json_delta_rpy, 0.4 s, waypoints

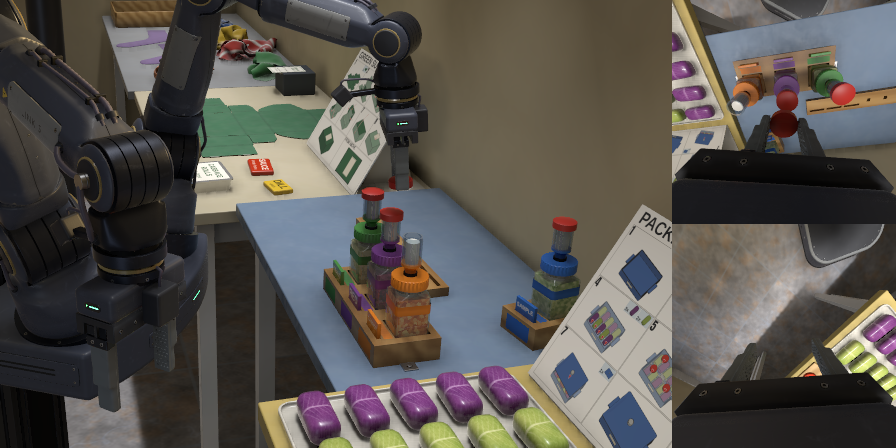R 353 -503 236, 0 0 -100, 24 97 0, 76. L 508 116 262, 9 4 -99, -31 95 1, 38. Base. Camera 727 -1217 742, -22 90 -39, 97 25 3

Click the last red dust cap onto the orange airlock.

{"right": {"position": {"x": 0.0, "y": 0.5, "z": 0.1}, "rotation": {"roll": 0.3, "pitch": -0.3, "yaw": 0.0}}, "left": {"position": {"x": 33.4, "y": -74.0, "z": -28.0}, "rotation": {"roll": -0.4, "pitch": -0.3, "yaw": 0.0}, "grip": 0.24}, "base": {"forward": 0.0, "left": -0.1, "turn_left": 0.0}}
